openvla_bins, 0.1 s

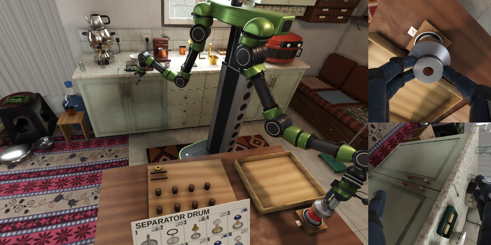R -448 -395 1618, -78 28 57, -54 -76 -37, 126, tips 0 -75 146, 12 74 147, -12 74 147. L 606 345 792, -6 77 64, -70 42 -58, 35, tips 0 26 145, 12 -26 147, -12 -26 147. Base. Camera 902, 6 -77 -64

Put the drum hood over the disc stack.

128 128 128 128 128 128 255 128 128 128 128 128 128 128 128 128 128 134 133 128 128 128 41 128 128 128 128 128 128 128 128 128 128 128 128
